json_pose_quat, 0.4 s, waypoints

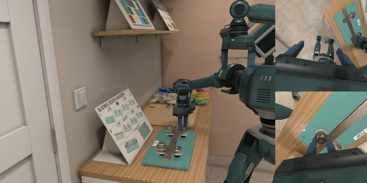R 380 -216 75, 1 1 -100, 97 24 1, 29. L 390 148 434, 0 0 -100, 0 -100 0, 110. Base. Camera 1065 803 570, -38 -90 -23, -92 40 -5
{"right": {"position": [0.380, -0.216, 0.075], "rotation": [0.001, -0.617, -0.787, -0.006], "gripper": 0.029}, "left": {"position": [0.390, 0.148, 0.434], "rotation": [0.000, 1.000, 0.000, 0.000], "gripper": 0.110}, "base": [0.000, 0.000, 0.000]}

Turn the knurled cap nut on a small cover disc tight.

{"right": {"position": [0.380, -0.217, 0.077], "rotation": [0.002, -0.580, -0.815, -0.006], "gripper": 0.044}, "left": {"position": [0.389, 0.148, 0.434]}}
